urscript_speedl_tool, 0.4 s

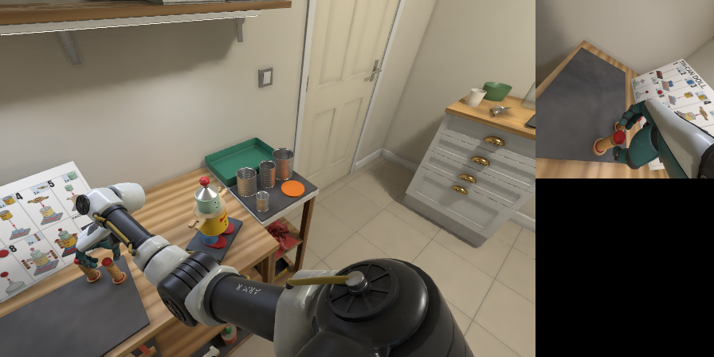R -453 608 370, -5 100 -2, -94 -5 -34, 37, tips 15 21 125, 24 72 125, 6 73 125, -10 40 66, -21 40 59. Base. Head -51 39. Camera 1510, 1 64 77, 100 -1 0

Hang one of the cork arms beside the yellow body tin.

speedl(in_tool([0.000, -0.001, 0.003, 0.00, 0.00, 0.00]), a=5)
rq_move(178)
set_thumb([0.000, 0.012, 0.000])
set_index([0.000, -0.010, 0.000])
set_middle([0.000, -0.012, 0.000])
set_ring([0.000, 0.000, 0.000])
set_little([0.000, 0.000, 0.000])
set_base([0.000, 0.000, 0.000])
set_head([0.00, 0.00])
